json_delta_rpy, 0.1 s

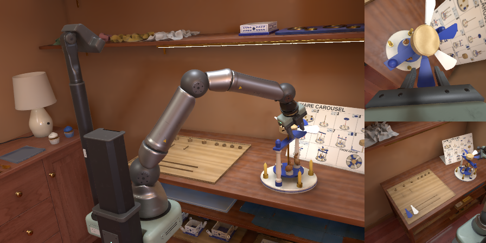R 529 -435 1050, 49 -7 -87, 69 -57 44, 47. Camera -850 -786 1594, 79 53 -32, 52 -85 -10

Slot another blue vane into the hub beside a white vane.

{"arm": {"rotation": {"roll": 0.2, "pitch": -0.1, "yaw": -0.2}, "grip": 0.47}}
